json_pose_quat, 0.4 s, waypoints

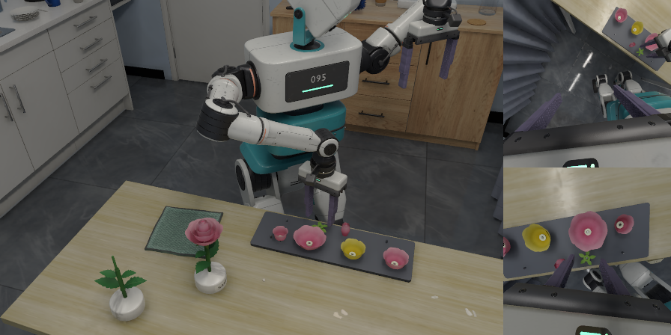R 356 -84 67, 0 0 -100, -85 -53 0, 62. L 270 272 398, 0 0 -100, 0 -100 0, 128. Base. Camera 1239 -588 994, -76 26 -59, 35 94 -4
{"right": {"position": [0.356, -0.084, 0.067], "rotation": [0.002, -0.874, 0.486, 0.000], "gripper": 0.062}, "left": {"position": [0.270, 0.272, 0.398], "rotation": [0.000, 1.000, 0.000, 0.000], "gripper": 0.128}, "base": [0.000, 0.000, 0.000]}

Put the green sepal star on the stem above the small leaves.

{"right": {"position": [0.356, -0.083, 0.026], "rotation": [0.001, -0.872, 0.489, 0.001]}}
